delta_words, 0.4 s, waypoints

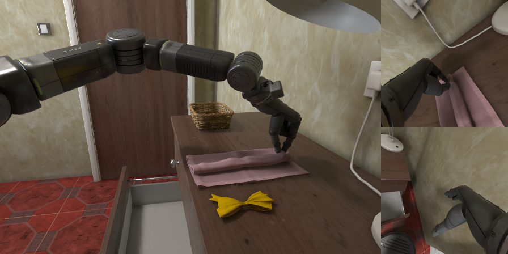R -250 -26 90, 0 100 0, 81 0 -59, 96, tips 15 -12 123, 21 106 124, 4 106 125, -13 107 122, -28 104 102. L 234 238 532, 2 100 1, -98 3 -21, 0, tips 16 -37 125, 16 -54 126, 6 -45 63, -10 -43 56, -22 -42 51. Camera 1088, 0 32 95, 100 1 0

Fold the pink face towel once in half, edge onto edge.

R tipaway 0 L right 7 down 21 tipaway 0t499497498i501503498m500500503r500501503l500501504
